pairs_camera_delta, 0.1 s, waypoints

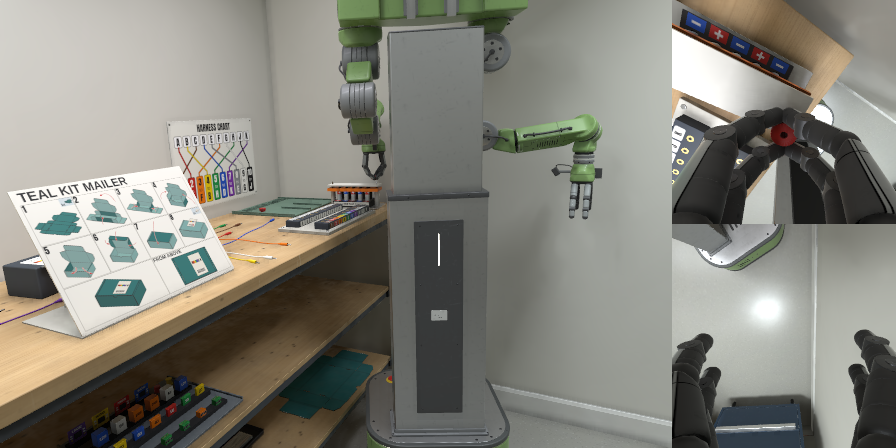R 777 -44 1537, 5 97 22, 51 -21 83, 126, tips 18 -74 147, 18 74 147, -18 74 147, -18 -74 147. L 153 -191 1918, 6 97 22, 100 -7 3, 0, tips 19 4 147, 18 -7 147, -18 -4 147, -18 7 147. Base. Camera 370, -5 -97 -22

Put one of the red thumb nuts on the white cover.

R: position x=-1 y=+0 z=+0 | L: position x=+8 y=+4 z=+9 rotation rx=-0.6 ry=-7.8 rz=-1.6 thumb thumb_x=+0 thumb_y=-7 thumb_z=-3 index index_x=+0 index_y=+10 index_z=-5 middle middle_x=+0 middle_y=+11 middle_z=-5 ring ring_x=+0 ring_y=-10 ring_z=-5 | base forward=+0 left=+0 turn_left=+0.0
